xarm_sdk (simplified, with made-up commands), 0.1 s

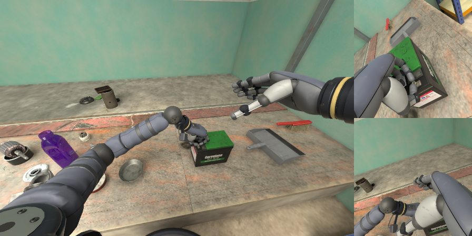R 423 -24 799, 9 82 -57, 99 -2 13, 96, tips 15 -12 123, 21 106 124, 4 106 125, -13 107 122, -28 104 102. L 537 55 474, 4 -7 -100, -48 87 -8, 0, tips 17 -37 106, 19 -57 107, 7 -44 63, -10 -41 57, -22 -42 51. Camera 132 28 939, 75 26 -61, 32 -95 0
right.set_servo_cartesian([423.3, -24.3, 799.4, 167.2, -54.5, 99.4])
right.set_gripper_position(850)
right.move_thumb(14.9, -12.0, 123.1)
right.move_index(21.1, 105.6, 124.2)
right.move_middle(3.9, 106.3, 125.3)
right.move_ring(-12.6, 106.7, 121.6)
right.move_little(-28.2, 104.3, 102.2)
left.set_servo_cartesian([536.6, 55.2, 474.1, -175.2, -0.2, -150.9])
left.set_gripper_position(0)
left.move_thumb(17.5, -36.5, 105.8)
left.move_index(19.2, -56.8, 107.3)
left.move_middle(6.8, -44.3, 63.4)
left.move_ring(-9.9, -41.4, 56.8)
left.move_little(-21.8, -41.9, 50.9)

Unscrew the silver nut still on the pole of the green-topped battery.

right.set_servo_cartesian([423.3, -24.2, 799.4, 167.2, -54.5, 99.3])
left.set_servo_cartesian([535.8, 55.9, 472.1, -175.2, -0.2, -134.0])
left.move_thumb(18.3, -42.1, 102.8)
left.move_index(19.5, -50.7, 104.3)
left.move_middle(6.8, -45.2, 62.4)
left.move_ring(-10.0, -41.9, 56.3)
left.move_little(-21.4, -41.6, 51.2)
